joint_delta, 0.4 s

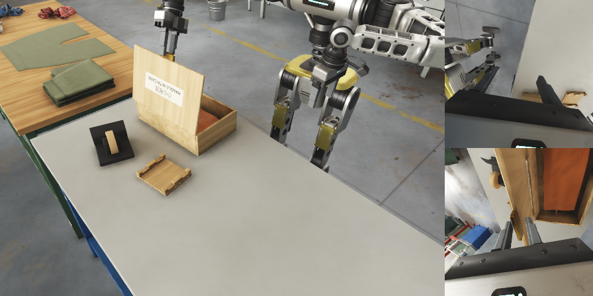R joints 81 61 -67 98 81 -76 -57, 545 -289 317, 47 19 -86, -88 0 -48, 28. L joints 88 57 -84 127 -86 89 -27, 341 180 244, -2 -9 -100, 99 -12 -1, 79. Torso joints 485. Base. Camera 1175 526 780, -56 -51 -66, -67 74 0

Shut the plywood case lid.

R448602506652473563561500 B500500500
